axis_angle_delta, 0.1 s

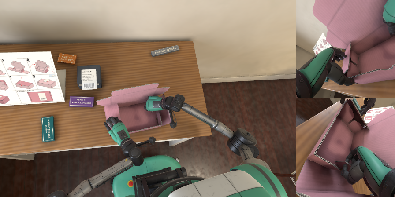R 473 -34 35, 25 -14 -96, 19 98 -9, 0, tips 19 36 105, 20 51 105, 6 46 60, -10 43 56, -22 42 51. L 390 174 90, 31 23 -92, -90 -23 -36, 77, tips 15 0 124, 21 -93 126, 4 -92 125, -12 -93 122, -28 -93 108. Base. Camera 203 191 1105, 28 -19 -94, -23 -97 13

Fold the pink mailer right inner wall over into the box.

right position: -0.2 -0.2 -1.9; rotation: -0.46 0.87 0.17 1.1; thumb: 0.2 1.8 -1.1; index: 0.3 -1.5 -0.9; middle: 0.0 0.0 0.3; ring: 0.0 -0.1 0.0; little: 0.1 -0.1 0.0
left position: 0.6 -0.4 -0.3; rotation: 0.65 0.52 -0.55 9.0; gripper: 7.3; thumb: 0.0 -0.3 0.0; index: 0.0 0.2 0.0; middle: 0.0 0.0 0.0; ring: 0.0 0.6 0.0; little: 0.0 0.4 0.1
base: 0.0 0.0 0.0
